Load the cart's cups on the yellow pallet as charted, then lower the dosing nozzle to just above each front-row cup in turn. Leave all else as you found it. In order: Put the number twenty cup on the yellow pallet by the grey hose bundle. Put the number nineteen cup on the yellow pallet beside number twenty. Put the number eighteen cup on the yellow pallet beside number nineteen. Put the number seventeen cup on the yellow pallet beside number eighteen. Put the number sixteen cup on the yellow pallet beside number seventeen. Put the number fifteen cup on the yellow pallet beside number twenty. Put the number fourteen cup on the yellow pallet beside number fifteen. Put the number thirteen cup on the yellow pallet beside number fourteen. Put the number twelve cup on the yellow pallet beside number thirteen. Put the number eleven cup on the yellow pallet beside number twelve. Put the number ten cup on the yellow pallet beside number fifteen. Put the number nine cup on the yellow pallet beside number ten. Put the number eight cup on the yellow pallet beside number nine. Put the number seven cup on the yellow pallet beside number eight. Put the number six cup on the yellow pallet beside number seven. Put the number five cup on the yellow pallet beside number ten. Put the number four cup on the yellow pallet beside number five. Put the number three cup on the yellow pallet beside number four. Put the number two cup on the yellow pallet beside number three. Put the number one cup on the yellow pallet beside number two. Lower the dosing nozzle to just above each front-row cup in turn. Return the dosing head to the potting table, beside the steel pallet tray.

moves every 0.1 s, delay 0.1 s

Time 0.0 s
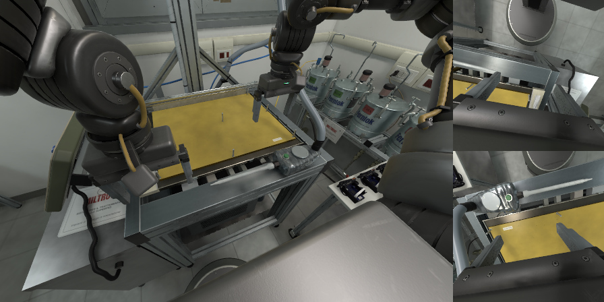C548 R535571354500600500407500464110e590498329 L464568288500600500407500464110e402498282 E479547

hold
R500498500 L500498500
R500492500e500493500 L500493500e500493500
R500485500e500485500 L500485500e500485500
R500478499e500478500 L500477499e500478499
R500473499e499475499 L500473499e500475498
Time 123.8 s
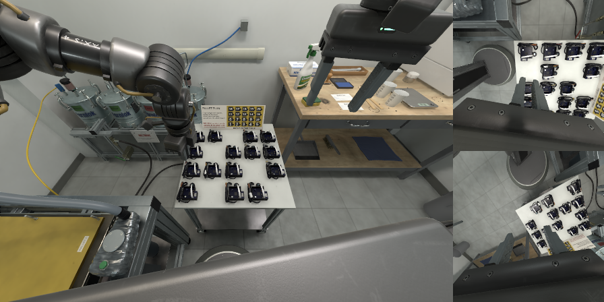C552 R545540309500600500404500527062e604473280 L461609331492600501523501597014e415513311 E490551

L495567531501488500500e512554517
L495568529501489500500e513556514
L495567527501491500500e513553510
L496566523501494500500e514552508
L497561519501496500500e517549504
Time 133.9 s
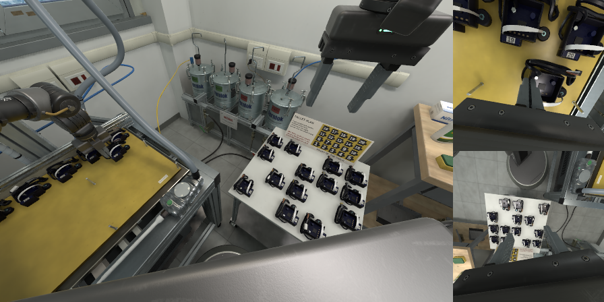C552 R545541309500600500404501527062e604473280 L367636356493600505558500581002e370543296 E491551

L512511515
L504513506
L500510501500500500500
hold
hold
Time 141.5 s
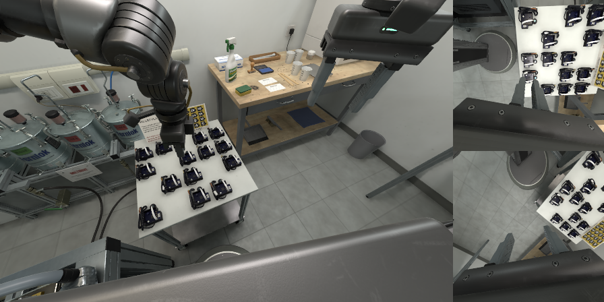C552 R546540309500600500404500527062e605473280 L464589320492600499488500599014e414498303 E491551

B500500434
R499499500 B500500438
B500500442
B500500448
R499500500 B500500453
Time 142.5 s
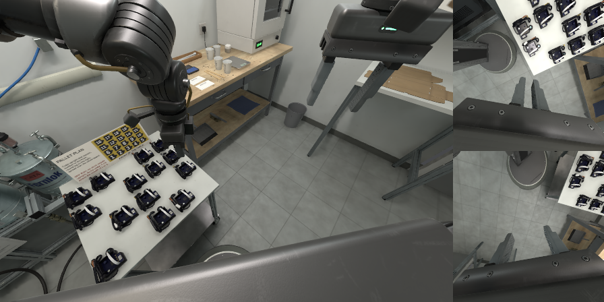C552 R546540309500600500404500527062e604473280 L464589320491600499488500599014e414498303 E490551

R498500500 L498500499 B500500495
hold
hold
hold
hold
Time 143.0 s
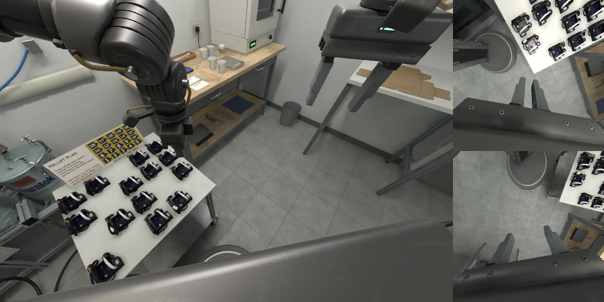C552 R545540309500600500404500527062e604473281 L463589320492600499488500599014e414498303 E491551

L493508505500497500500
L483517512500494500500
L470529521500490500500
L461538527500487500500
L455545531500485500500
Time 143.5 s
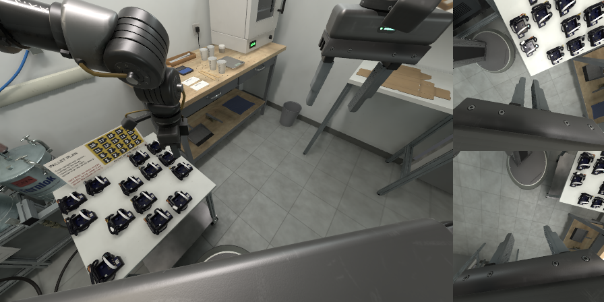C552 R545540309500600500404500527062e604473281 L457595324492600498481500598014e409503305 E490551

L454546532500484500500
L454547533501484500500e478534506
L454547533501484501500
L453547533501483501500
L454547533501483500500
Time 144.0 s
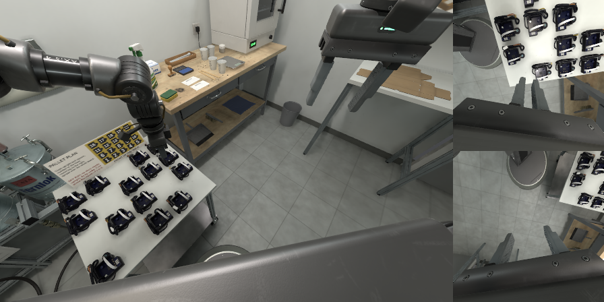C552 R545540309500600500404500527062e604473281 L435618340492600495455501589014e397521309 E491551

L457546530501482500500
L462544527501482500500
L468543523501486501500
L473544521501491501500e503542507
L477549518501494500500
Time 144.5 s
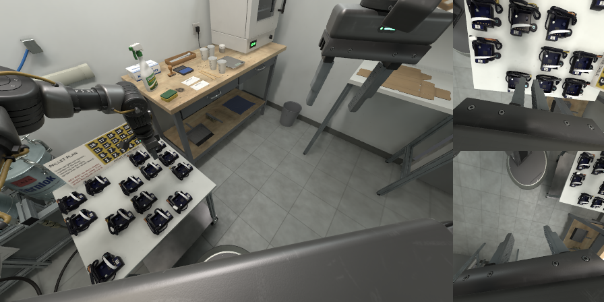C552 R545540309500600500404500527062e604473280 L415641355494600493431501573014e394541312 E491551

L478553516501495500500
L484545512501496500500e514542504
L490532508501497500500e512532503
L496516504e506517500
L500505502
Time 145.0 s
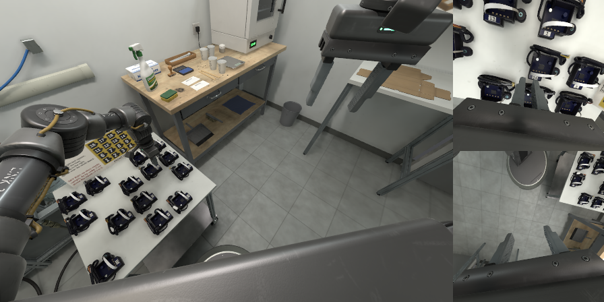C552 R545540309500600500404500527062e604473280 L405663361494600493425501566014e400562314 E491551

hold
hold
hold
hold
L494503493
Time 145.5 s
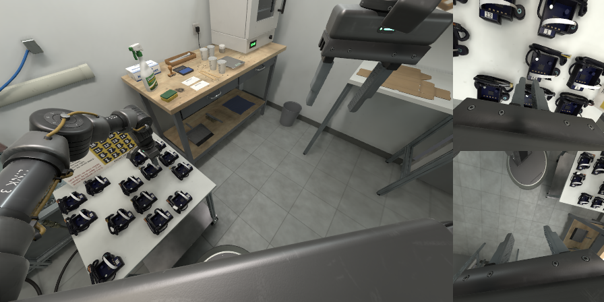C552 R545540309500600500404500527062e604473281 L405665362494600493425500566014e401563314 E491551

L488507486
L486514484
L490519488
L495524493
L499525498
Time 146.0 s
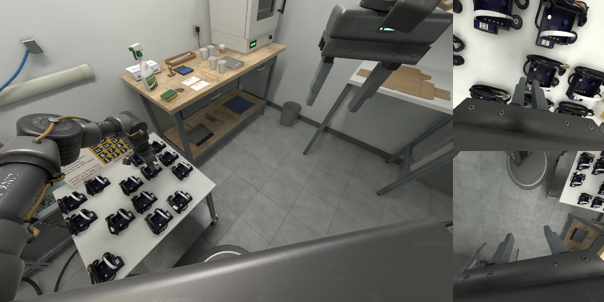C552 R545540309500600500404500527062e604473281 L400670357494600494425500566014e395566311 E491551

L501523500
L500519500500500501486
L499512500
hold
hold
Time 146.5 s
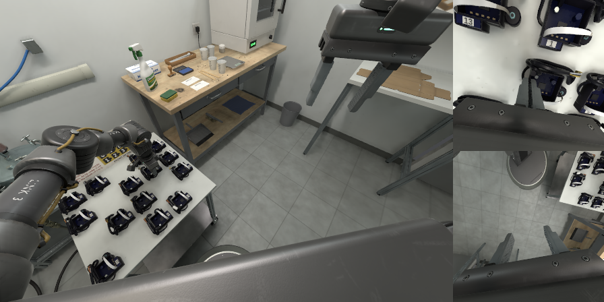C552 R545540309500600500404500527062e604473281 L400680356494600493425500566003e399574311 E491551

hold
hold
L500491499
L500477499
L499458500
L500445500
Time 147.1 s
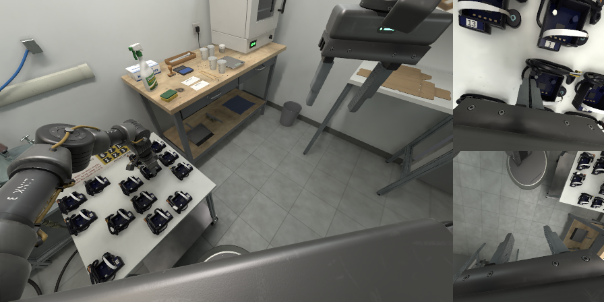C552 R545540309500600500404500527062e604473280 L400676356494600494425499566002e396571311 E491551

L500435500
L500432499
L503430497
L508431495499501499500e490452493
L519436489499506499500e495451493
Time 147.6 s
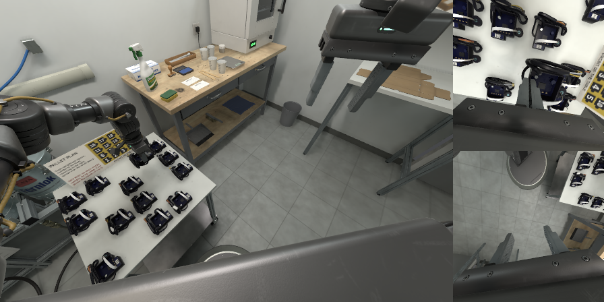C552 R545540309500600500404500527062e604473281 L400645356494600494425499566002e386549308 E490551

L531443482500511500500e501449493
L542453475500515500500e506453494
L548460471499517500500e511460496
L552465469499518500500e518461498
L553466469499518500500e521463498
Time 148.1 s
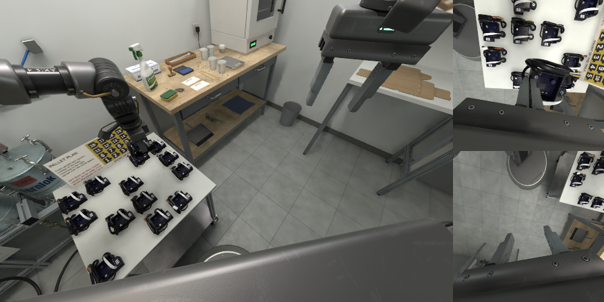C552 R545540309500600500404500527062e604473281 L416618347493600496439499579002e386526305 E491551

L553467469499517500500e524467499
L554466469499517499500e526469499
L554466469499518499500e533462496
L552467469499518500500e535462494
L550468470499516500500e535468494
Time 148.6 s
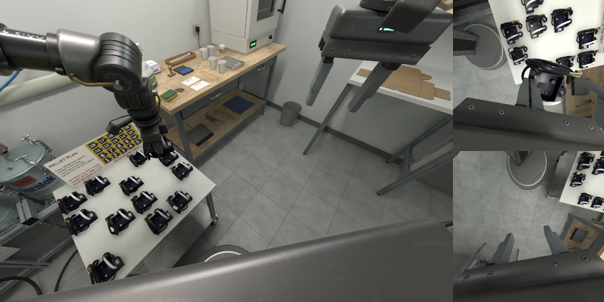C552 R545540309500600500404500527062e604473281 L442602331492600498466499594002e399508304 E490551

L545472473499514500500
L535478479499512500500
L523485486499508500500
L512492493500504499500
hold
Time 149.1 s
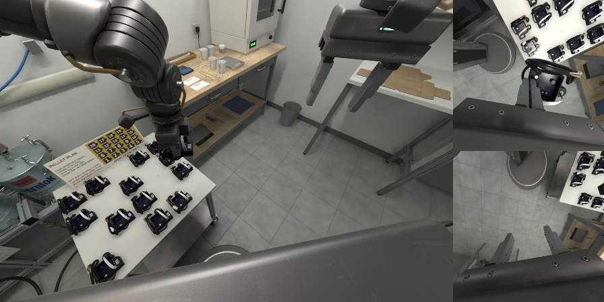C552 R545540309500600500404500527062e604473281 L461589320491600499488500599002e412496301 E490551

hold
hold
hold
B500500501
B500500506
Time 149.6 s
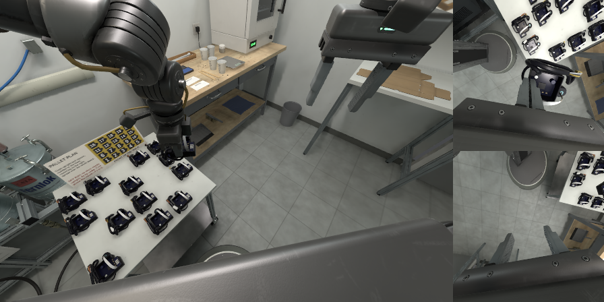C552 R545540309500600500404500527062e604473281 L462588319492600499489500599002e413496301 E491551

L500500500 B500500514
B500500522
B500500529
R498500500 B500500535
L499500499 B500500542
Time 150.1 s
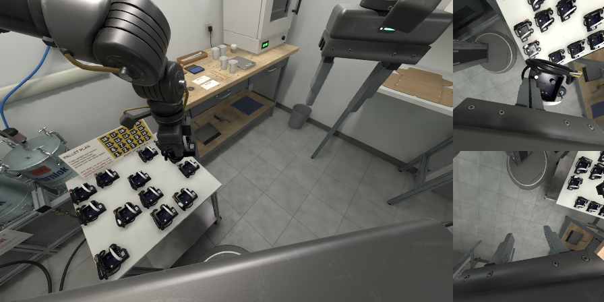C552 R545540309500600500404500527062e605473279 L463588319492600499489500599002e414496302 E490551

B500500549
B500500554
B500500559
R499499500 B500500564
L499499500 B500500568
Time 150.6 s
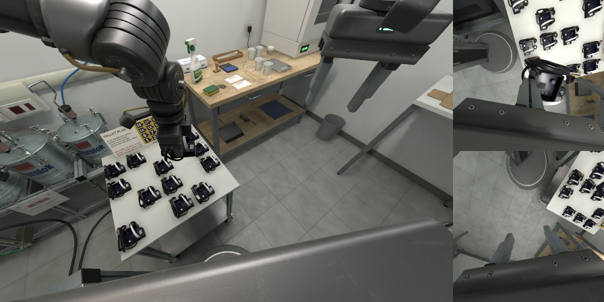C552 R545540309500600500404500527062e605473278 L462588319492600499489500599002e415496303 E490551

B500500572
R499500499 B500500575
L499500499 B500500578
B500500581
B500500581
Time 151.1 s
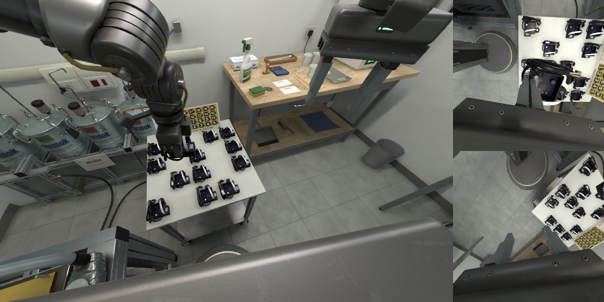C552 R545540309500600500404500527062e605473277 L462588319492600499489500599002e415496303 E490551

B500500583
B500500583
B500500581
B500500580
B500500579
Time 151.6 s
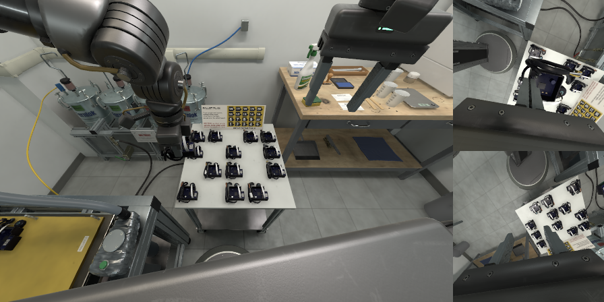C552 R545540309500600500404500527062e606473277 L462588319492600499489500599002e415496303 E491551

B500500577
B500500573
B500500569
B500500565
B500500560
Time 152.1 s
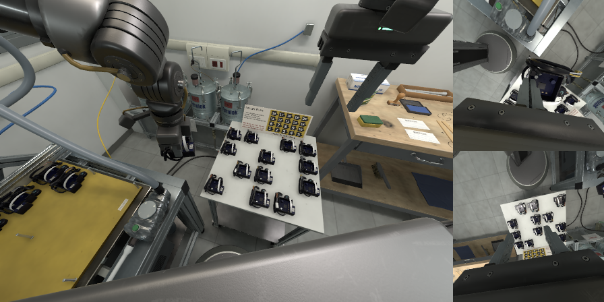C552 R545540309500600500404501527062e605473278 L462588319492600499489500599002e415496303 E491551

B500500555
B500500549
R501500500 L501499500 B500500543
B500500536
B500500529
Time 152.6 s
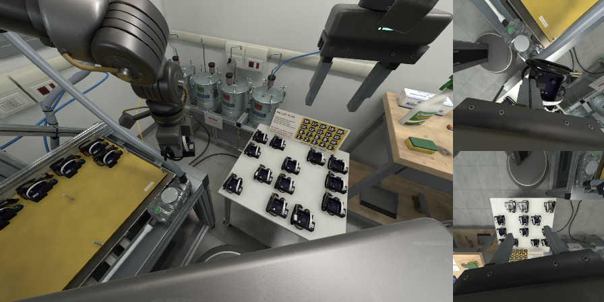C552 R545540309501600500404501527062e605473279 L462588319492600499489500599002e414496302 E491551

L501500500 B500500522
R501500499 L501500500 B500500515
L501500500 B500500508
hold
hold
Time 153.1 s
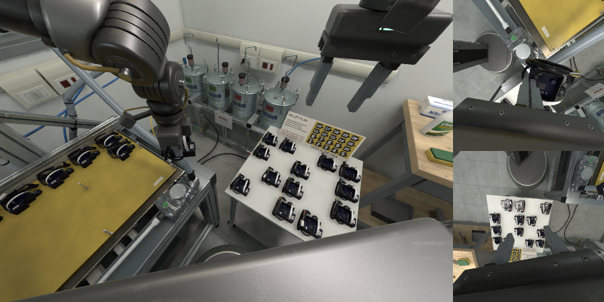C552 R545540309500600500404501527062e604473281 L463588319492600499489500599002e413496301 E491551

hold
hold
hold
L491496493500502500500
L482492484500504500500
L469486473500506500500
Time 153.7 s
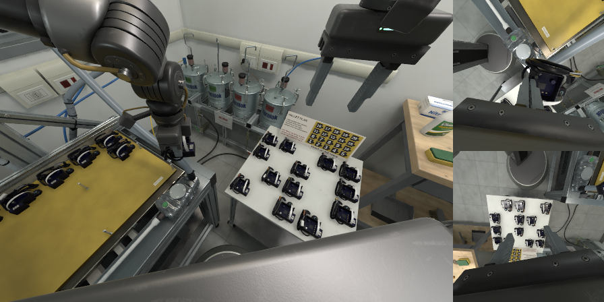C552 R545540309500600500404500527062e604473281 L461588318492600499490500599002e412495300 E491551

L459482466500508500500
L448483465500510500500e448487463
L441487468500511500500e443493458
L436496480499512501500e442504460
L433505494499513501500e449508461
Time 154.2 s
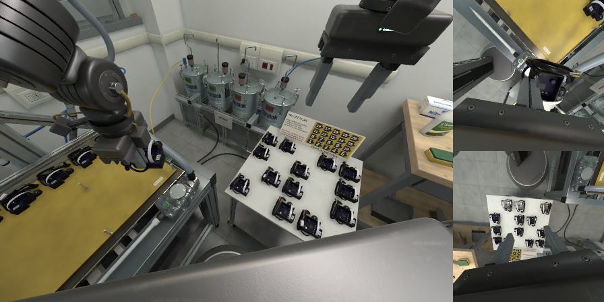C552 R545541309500600500404500527062e604473281 L440581304492600502505499600002e389491285 E491551

L433515509499513501500e455516469
L437521519500512501500e461524479
L439525524500511501500e465531487
L439526526501510501500e470531489
R500500500 L438527527501509501500e473530489
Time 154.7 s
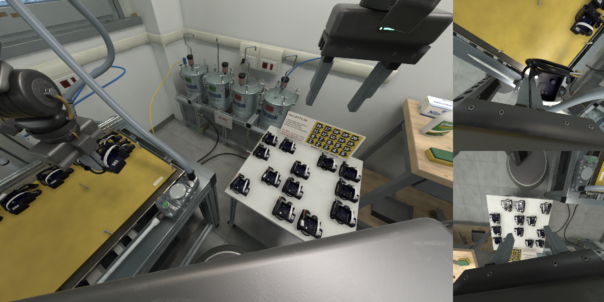C552 R545540309500600500404500528062e604473281 L408588308493600502525500597002e366500272 E491551

L438528527501510501500e478529491
L438527527501510501500e483526494
L438527527501510502500e486525497
L439527527501510502500e489526501
L440528527500510501500e493524505
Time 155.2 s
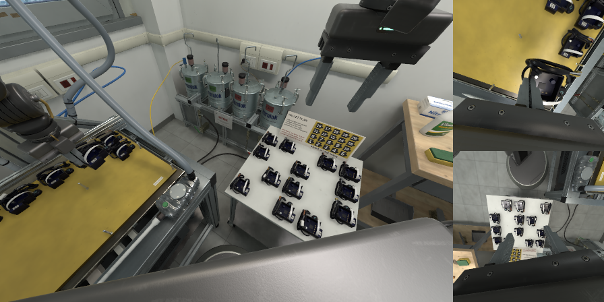C552 R545540309500600500404500527062e604473281 L378602321493600503542500591002e355514268 E491551

L443531526501510501500
L449537523501509501500e496531512
L464549516501506501500e495540513
L479558509e495546511
L491557504
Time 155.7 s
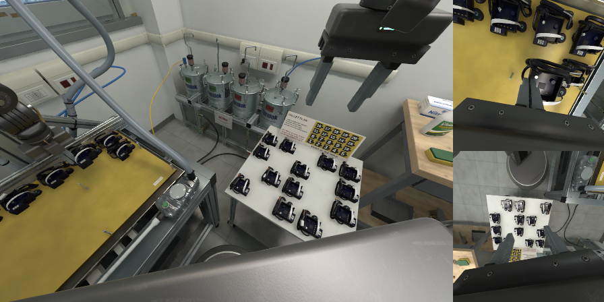C552 R545540309500600500404500527062e604473281 L353619333494600504555500584002e353529273 E490551

L497548501
L500533500
L500521500
L500510500
hold
